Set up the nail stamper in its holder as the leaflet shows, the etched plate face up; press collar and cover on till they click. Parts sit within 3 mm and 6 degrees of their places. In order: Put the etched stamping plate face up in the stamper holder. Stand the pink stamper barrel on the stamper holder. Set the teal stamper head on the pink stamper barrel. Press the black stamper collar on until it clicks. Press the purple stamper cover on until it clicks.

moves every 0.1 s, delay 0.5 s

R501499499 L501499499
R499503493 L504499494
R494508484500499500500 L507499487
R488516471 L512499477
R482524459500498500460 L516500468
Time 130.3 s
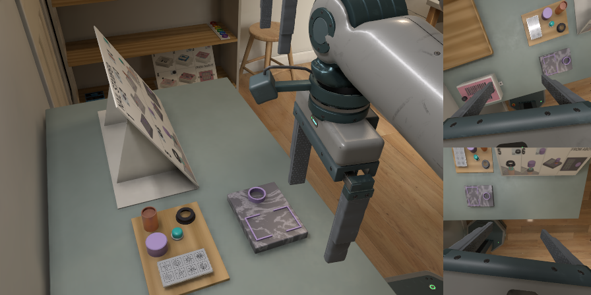C539 R529589452500600500480500598128e582535517 L532604338500600500480500598128e572552264

R478530450500498500460e462493464 L519500462
R475533445500497501460e458495458 L521500458
R474534443500497501500e457497454 L521499457
R474535442500497501500e457500451 L521499458
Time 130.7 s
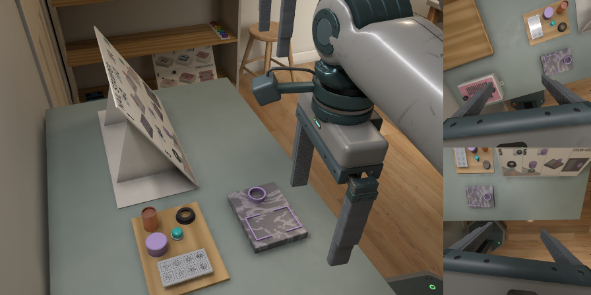C539 R527591449500600500480500598128e581535516 L533604336500600500480500598128e573552263

R474535442 L519499462
R474536442499497501500 L517499467
R509489512500500500500 L501500498500500500500
hold
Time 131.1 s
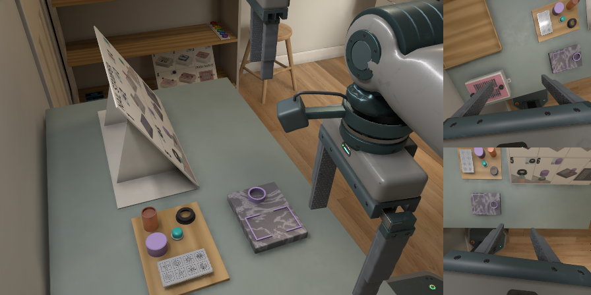C539 R520600434501600501477500597070e570532505 L539604324500600500480500598128e579553253

L503499499
hold
hold
R495505490e493497489 L491501498
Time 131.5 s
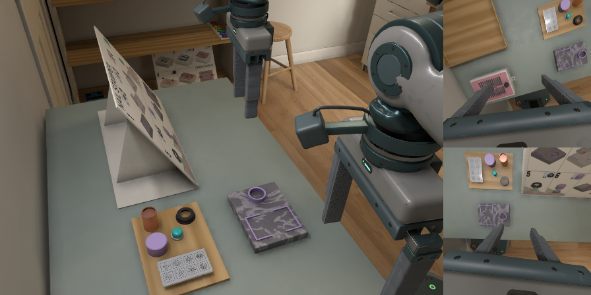C539 R512612416501600501474499597070e556533489 L542604319500600500480500598128e583554247

R491512478 L484500500
R485520464500499500500 L475500503e490493514
R480527455500498500500 L470499504e489487517
R476532448500497501500 L470499505e489488517
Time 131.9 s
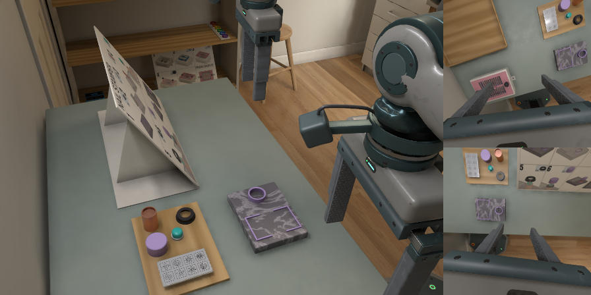C539 R517605426500600500476500597070e562533497 L542604319500600500481500598128e584554246

R474535444 L473499503e490493515
R474536441500497501500 L482499502
R473536441
R473536441499497501500
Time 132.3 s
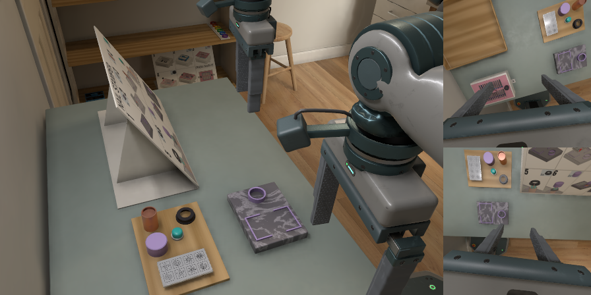C539 R513610418501600501475499597070e558532492 L536604319500600500480500598128e582554248

R473536441
R473536441499497501500
R473536441e480530431
R473537441499497501500
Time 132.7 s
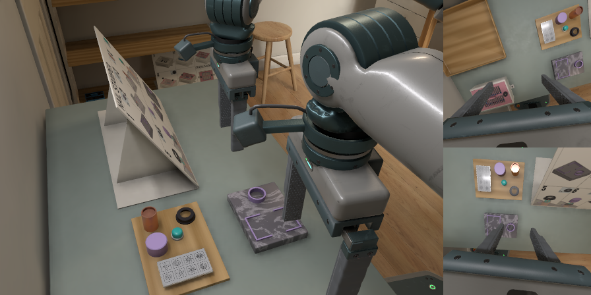C539 R504621401501600501472499596070e547536475 L528604320501600500480500598128e579550253

R473538443
R476541447500497502500
R479542454
R485540466500498502500
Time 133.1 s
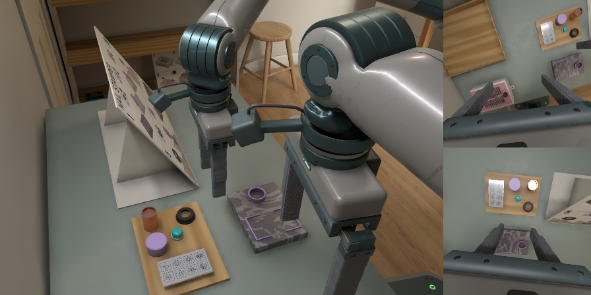C539 R495633382502600501470499595070e538544455 L527604320500600500480500598128e579550253

R490534479
R495522490499499501500
R498511497
hold
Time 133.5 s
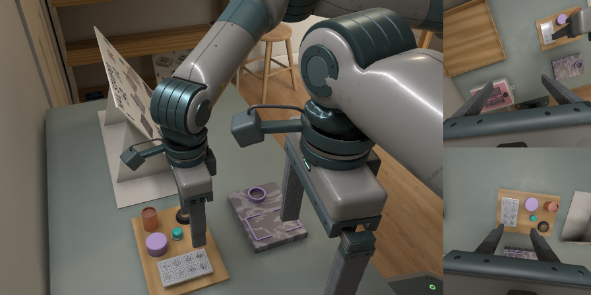C539 R487646363502600501467499594070e534555433 L527604320500600500480500598128e579550253

hold
hold
hold
hold
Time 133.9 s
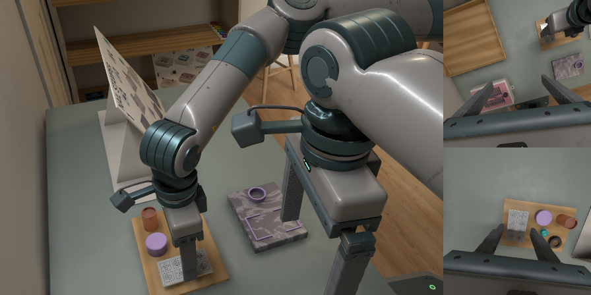C539 R483657356501600501465499594070e534565421 L527604320500600500480500598128e579550253

R501499502
R502498502 L502498502
R502498502
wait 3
R501504500
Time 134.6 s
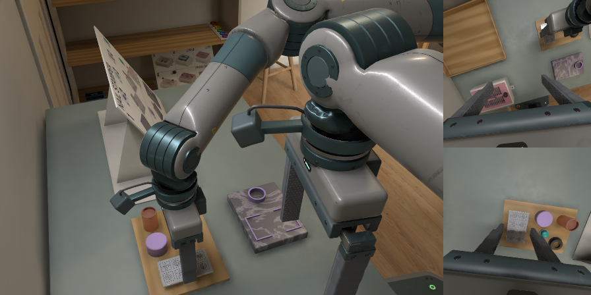C539 R483657356501600501465500594070e534566420 L528604320500600500480500598128e579550253

R501510500500499501500
R501513500
R501512501
R501507501
hold
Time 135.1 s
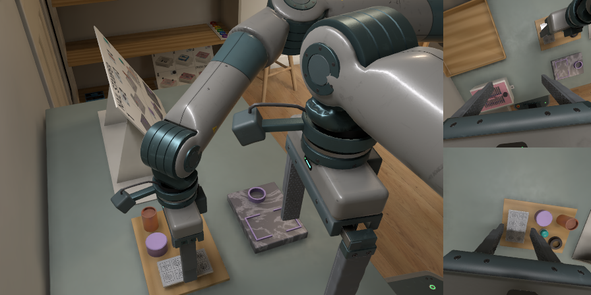C539 R483657356501600501465500594070e534566421 L528604320500600500480500598128e579550254

hold
hold
R501499500499500500482
hold
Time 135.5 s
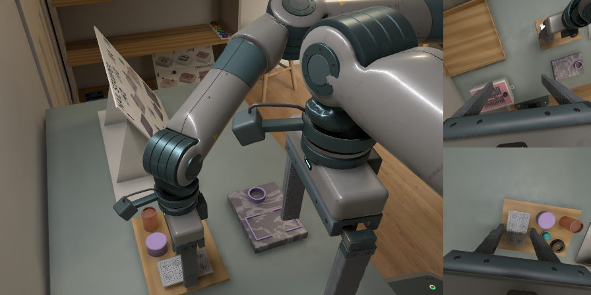C539 R483661356500600501464499593070e534568420 L528604320500600500480500598128e579550254

R501499501
hold
R501497501
R501488501
R503477502
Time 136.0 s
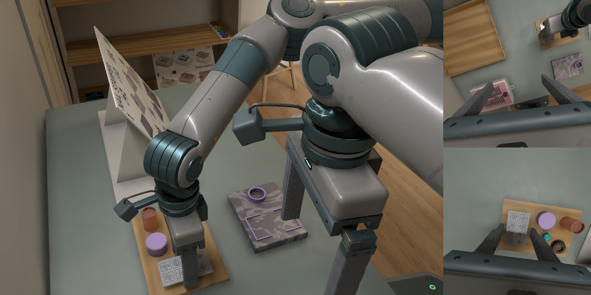C539 R483661356500600501464499593058e534568420 L528604320500600500480500598128e579550254

R512467507
R524464514e500468524
R537471522e501467536 L501499501
R548481529
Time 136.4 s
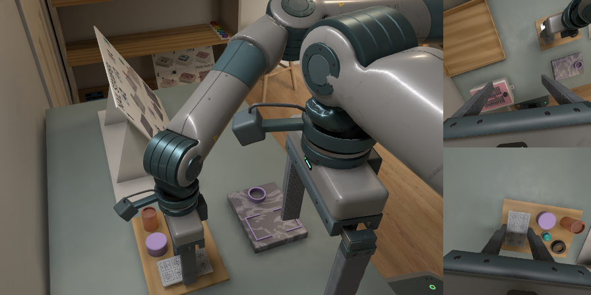C539 R483661356500600500464500593055e534568421 L528604320500600500480500598128e579550254

R556491533
R559496535501500499500
R560498536
R559499535
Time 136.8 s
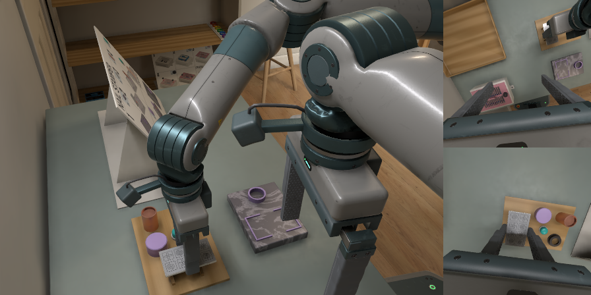C539 R486653357499600500464500593055e533562426 L528604320500600500480500598128e579550254

R557502534e508489537
R553504531e508491533
R544508525
R532510518
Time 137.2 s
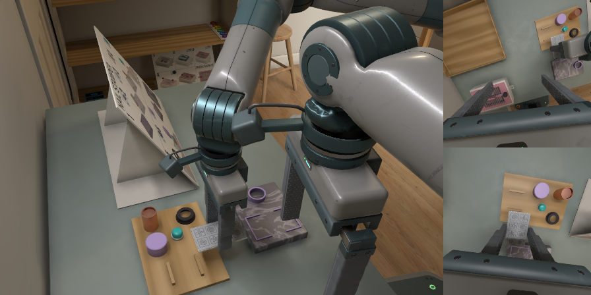C539 R502649367499600500464500593055e535552441 L528604320500600500480500598128e579550254

R519509511
hold
hold
hold
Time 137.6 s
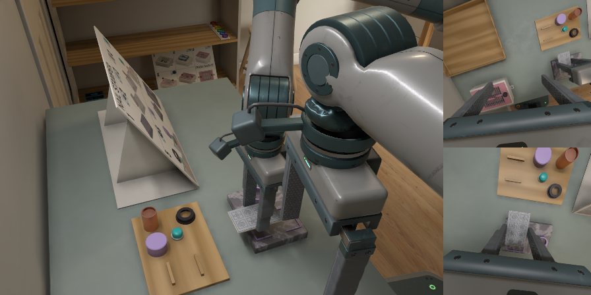C539 R520649378499600500465499593055e537547454 L528604320500600500480500598128e579550254

R502499500
hold
R501502500
R501507499
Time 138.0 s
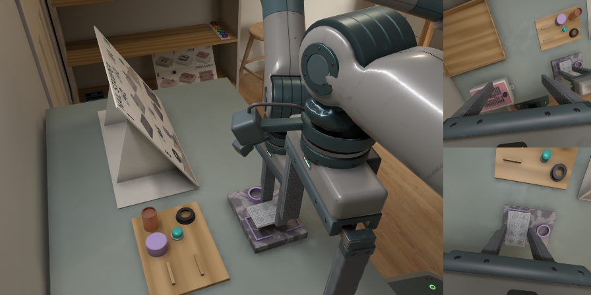C539 R527652383500600501465499593055e538548459 L528604320500600500480500598128e579550254

R501512499
R501515500
R501514500
R501513500
R501510500499500501500
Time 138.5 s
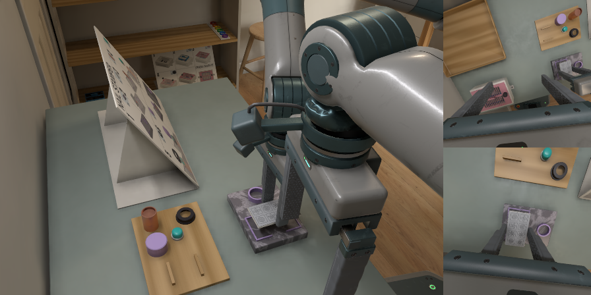C539 R528653383500600501465499593055e538548459 L528604320500600500480500598128e579550254

R501509500
hold
R501503500
R501501500
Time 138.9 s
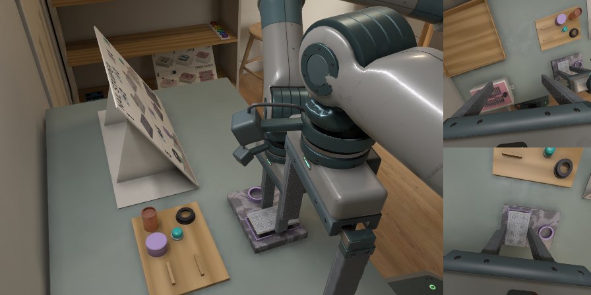C539 R528658383500600501464499593055e537551458 L528604320500600500480500598128e579550254

hold
R501500500500500500500
hold
hold
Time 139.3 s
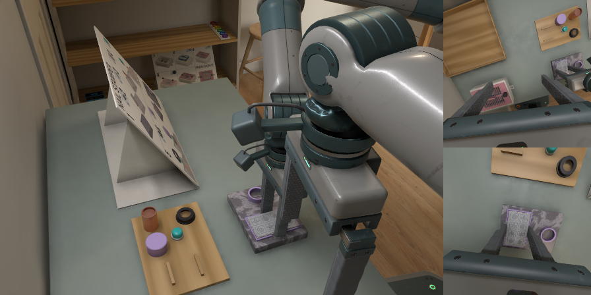C539 R528660383499600500465500593055e537553458 L528604320500600500480500598128e579550254

R501500500500500500515
hold
hold
hold
R501496500
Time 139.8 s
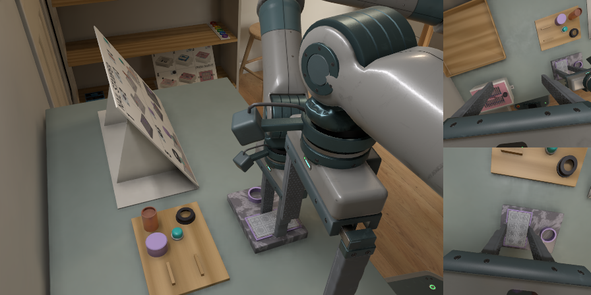C539 R528661383500600500464500593055e537553457 L528604320500600500480500598128e579550254

R500486500500503501500
R498475501500506500500e503485501
R488466501500512500500e504481502
R476464501500518500478e504482501
R462471500500523500500e502488498
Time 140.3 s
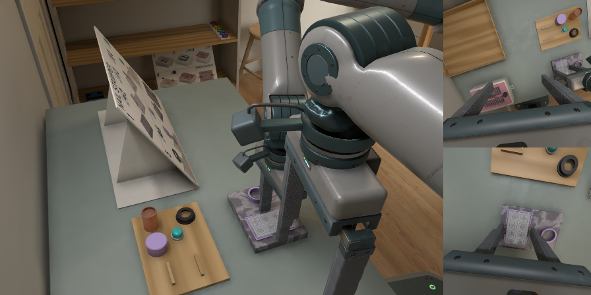C539 R528661383500600500464500593070e537554457 L528604320500600500480500598128e579550254

R453480500500525500500
R448489500500525500500
R447495500500525500500
R447498501500525500500
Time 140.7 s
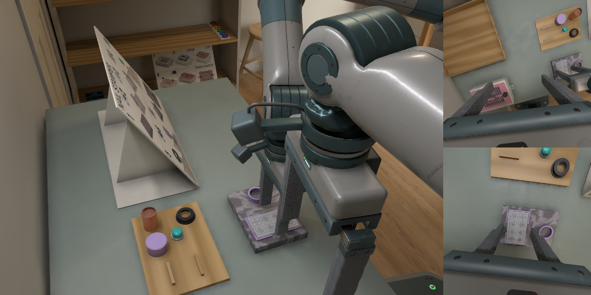C539 R527655383500600500470500595070e538550458 L528604320500600500480500598128e579550254

R446498501500525501500
R446499501500525501500e493512475
R446499501500525501500
R445499500500525501500
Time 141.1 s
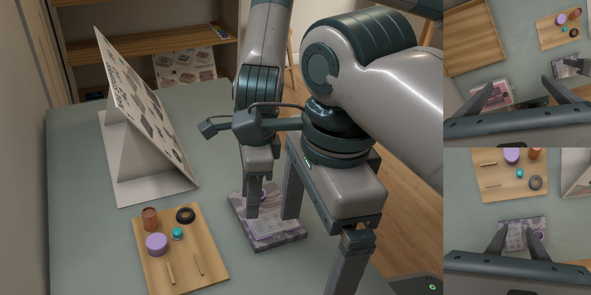C539 R513647383500600500496500600048e538547457 L528604320500600500480500598128e579550254

R445500501500525501500
R446502501500525501500
R447504500500524501500
R456508500500522501500
